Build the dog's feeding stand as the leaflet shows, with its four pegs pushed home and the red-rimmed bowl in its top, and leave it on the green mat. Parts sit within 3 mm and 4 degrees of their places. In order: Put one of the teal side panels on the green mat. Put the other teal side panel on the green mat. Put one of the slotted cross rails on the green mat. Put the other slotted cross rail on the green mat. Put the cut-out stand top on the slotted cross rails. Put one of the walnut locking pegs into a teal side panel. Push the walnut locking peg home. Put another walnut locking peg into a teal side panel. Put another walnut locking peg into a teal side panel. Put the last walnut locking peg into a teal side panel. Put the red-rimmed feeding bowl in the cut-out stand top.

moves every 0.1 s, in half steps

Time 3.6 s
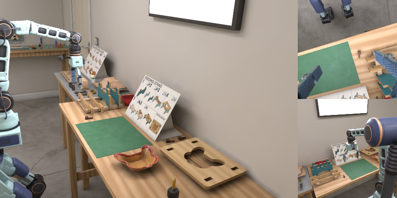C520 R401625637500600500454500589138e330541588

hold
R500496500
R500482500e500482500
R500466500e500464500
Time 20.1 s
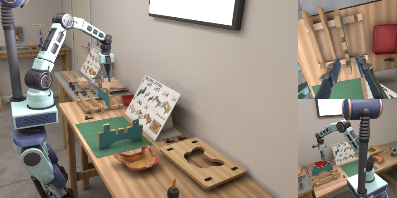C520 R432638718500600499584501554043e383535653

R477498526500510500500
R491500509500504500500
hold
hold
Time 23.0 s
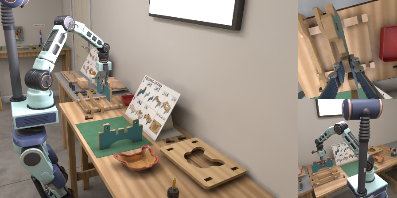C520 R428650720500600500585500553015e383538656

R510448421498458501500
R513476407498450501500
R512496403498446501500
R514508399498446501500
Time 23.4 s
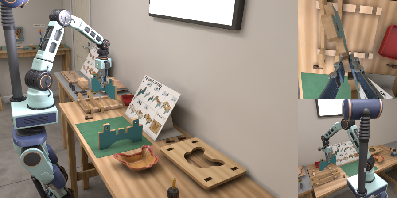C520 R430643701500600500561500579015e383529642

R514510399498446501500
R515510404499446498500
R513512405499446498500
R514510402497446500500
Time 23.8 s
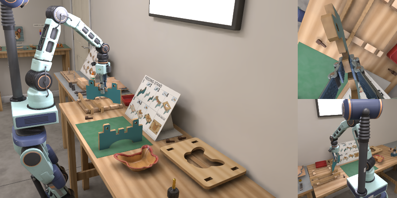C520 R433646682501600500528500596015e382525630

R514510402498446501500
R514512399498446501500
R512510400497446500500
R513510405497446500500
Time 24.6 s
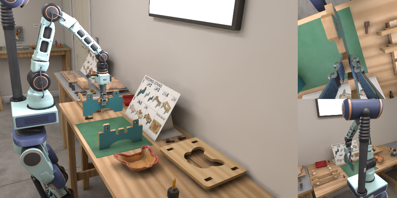C520 R439651642501600499454501589015e380521616

hold
hold
hold
R501522502
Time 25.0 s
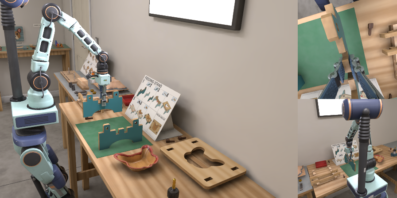C520 R439651641500600499451501587015e380521616

R503546500
R501558502
R500554500499500498500
R499544498
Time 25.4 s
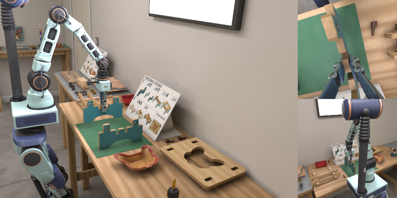C520 R440662641500600498451502587015e388524621

R500534500
R500524500
R500514500
R500506500
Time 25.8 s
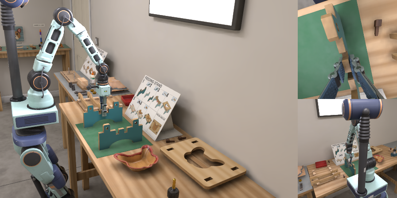C520 R440668641501600498451502587015e392526623

hold
hold
hold
R500500500500500500525
hold
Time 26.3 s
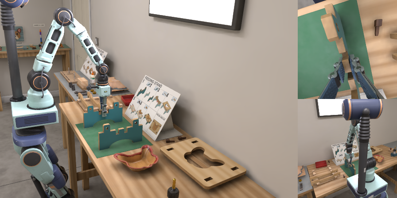C520 R440669641501600498451502587018e393526623

hold
hold
hold
hold
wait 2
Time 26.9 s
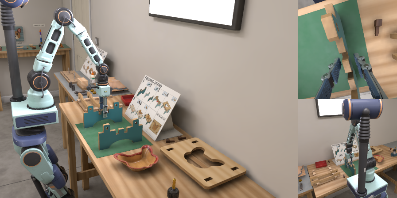C520 R440669641501600498451502587040e393526623

R500466500
R500434503500498500500
R493414517500488500500
R486420539500476500496
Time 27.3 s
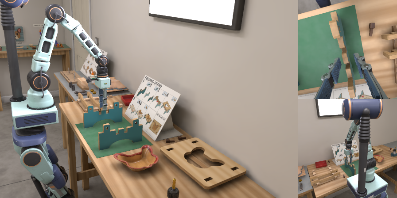C520 R439657642501600499448502585040e384522619

R477450568498460501500
R468484589500446503500
R463508600500440503500
R463516600501440502500
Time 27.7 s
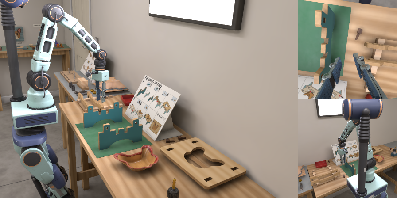C520 R432652662501600498418502557036e381522621

R464518597501440502500
R462518598501440502500
R463518600501440502500
R464518597503440500500
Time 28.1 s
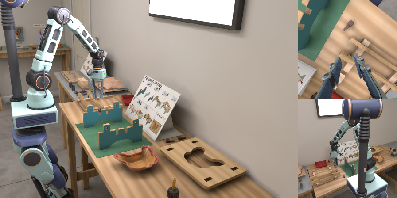C520 R425655681500600498402501521036e385526630

R462518598503438500500
R462518598503440500500
R464518594503442500500
R466516590503444500500
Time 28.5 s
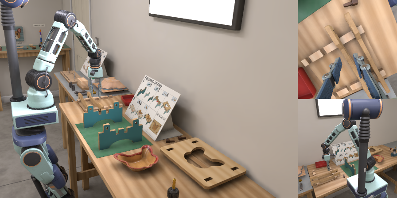C520 R415659704500600499404500470036e390531641

R473512576503454500500
R480510554501468502500
R488506528501482502500
R497502510502494499500
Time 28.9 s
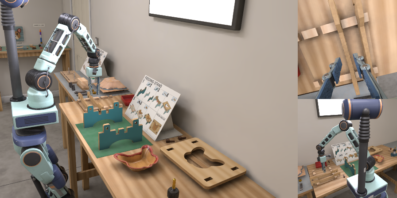C520 R412661714500600499413499451036e393536648

hold
hold
hold
R502526499
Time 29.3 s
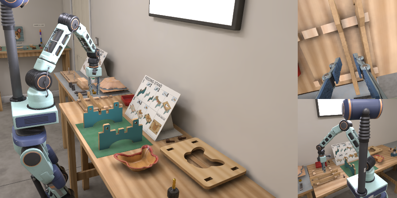C520 R412662714500600500413501451036e392536648

R503552500
R501566502
R500564500
R499556498
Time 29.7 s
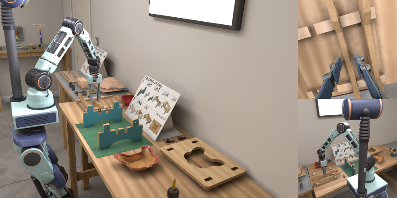C520 R412675714500600500413500451036e396542654

R500544500
R501526502
hold
hold
R500500500500500500464
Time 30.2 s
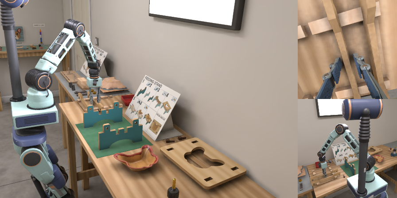C520 R412680714500600500413500451036e397545657

hold
hold
hold
hold
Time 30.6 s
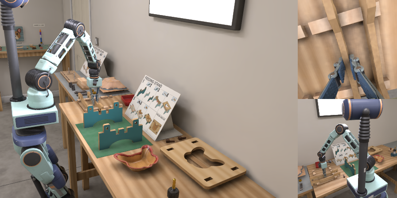C520 R412680714500600500413500451015e397545657

hold
hold
hold
R500464500
R502428499
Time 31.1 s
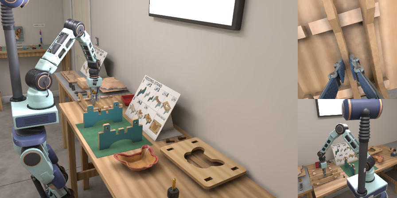C520 R412678714500600500413500451014e397543656

R504402495
R507396493
R520394483
R533400471
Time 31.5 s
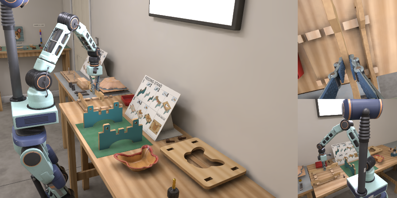C520 R414656712501600500413501451014e392534644

R552418456
R564438442
R574462432
R578480427
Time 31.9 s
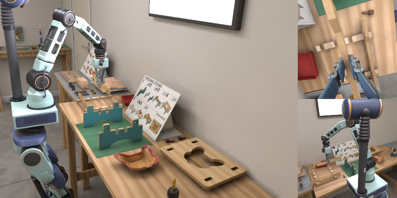C520 R427642701500600500413500451014e391528633

R580492426
R580498423
R580500419
R573500416
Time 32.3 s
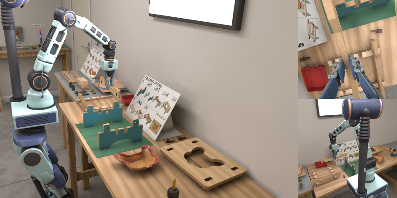C520 R442641686500600500413500451014e394528626

R568498412
R562500411
R557500408
R551500402
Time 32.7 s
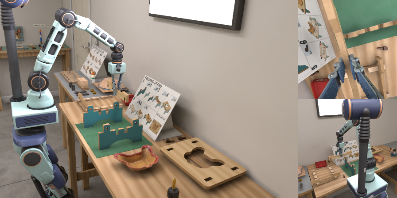C520 R458641665500600500413500451014e397527620

R542498397
R532498394
R519500393
R508500391
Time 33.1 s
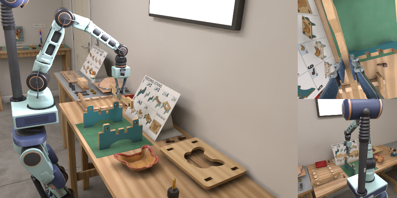C520 R466641642500600501413500451014e396526612

R495500390
R485504393
R478524403
R479548422
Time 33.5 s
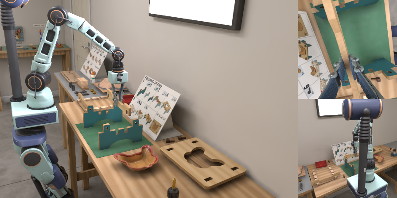C520 R463643620500600501413501451014e392524606

R486560453
R494558482
R498536497
hold
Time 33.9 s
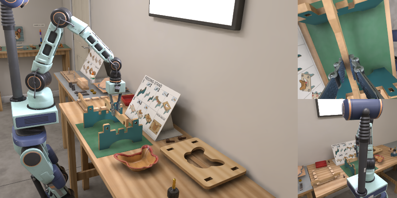C520 R462654613500600500413500451014e397526604

hold
hold
R500508500502500499500
R500518500
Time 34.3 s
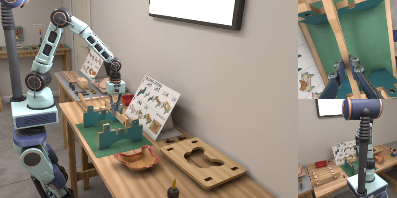C520 R462655613500600500413500451014e397526604

R500524500
R500528500
R501534502
R500538500
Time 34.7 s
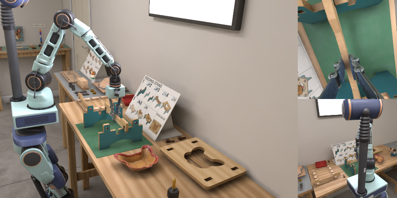C520 R462661613500600501413501451014e401528604

R502536499
R500534500
R498526501
R500520500
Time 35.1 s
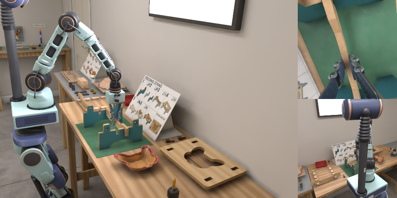C520 R462669613500600501413501451014e406531604

hold
R500502500
R500500500499500498500
hold
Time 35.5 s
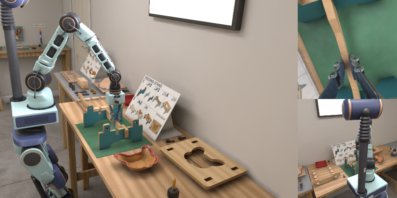C520 R462670613501600501413501451014e407532604

hold
R500500500500500500518
hold
hold
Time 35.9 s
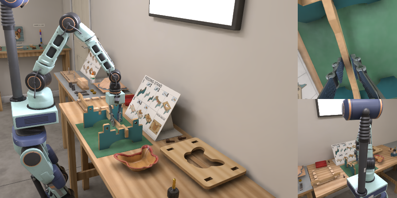C520 R462670613501600501413501451022e407532604

hold
hold
hold
R500466500
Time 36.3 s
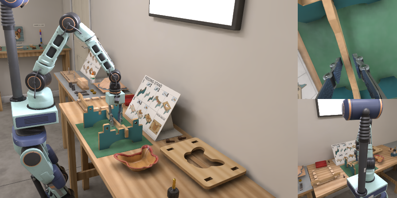C520 R462670613501600501413501451032e407532604

R500430500
R499406506
R499400513
R499402530
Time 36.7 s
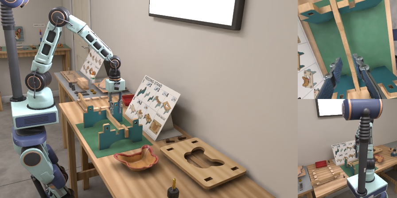C520 R462649615501600501413502451032e394525604

R497412551500500500504
R497434576
R495460592
R494486605500500503500
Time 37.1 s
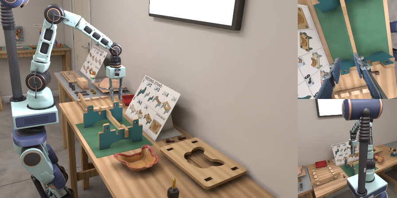C520 R461637629502600501413502451036e387522608

R492506606
R489520606
R487524605
R482526602
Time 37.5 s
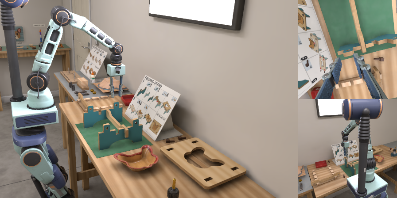C520 R458640655501600500413500452036e393525614

R476526601
R466528600
R458528596
R447528592
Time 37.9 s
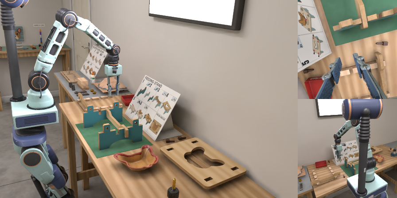C520 R450647676501600500413500452036e397528623

R442526583
R431528579
R425526571
R418526564501500502500
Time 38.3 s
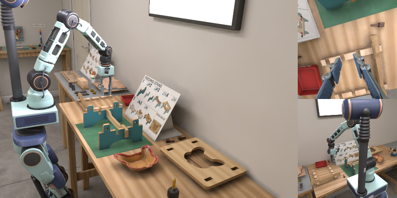C520 R436652691501600500413501451036e396530632

R412526556
R406524547
R400522539
R400520532
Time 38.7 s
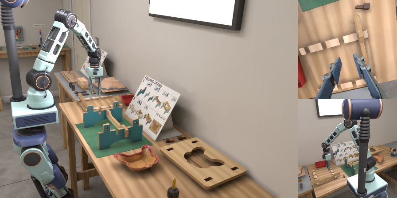C520 R413658702501600500413501451036e392531638

R403520525e466498524
R415518519e469498522
R438512513
R469506505
